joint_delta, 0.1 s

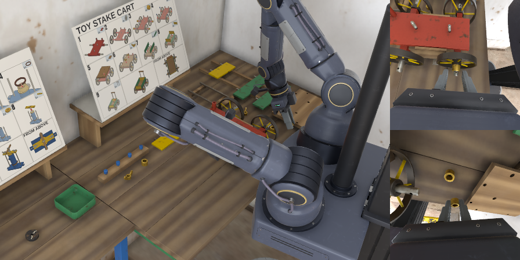R joints -7 50 -46 125 6 32 -40, 213 -336 847, -47 0 -88, 12 -99 -6, 19. L joints 9 60 32 121 -57 15 -36, 321 -47 873, -12 -55 -83, -98 22 0, 33. Torso joints 576. Base. Camera -80 1102 1967, 32 -70 -64, -89 -46 6

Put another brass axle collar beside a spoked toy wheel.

R587409575496481471371481 L530480537474495593420504 B500500500
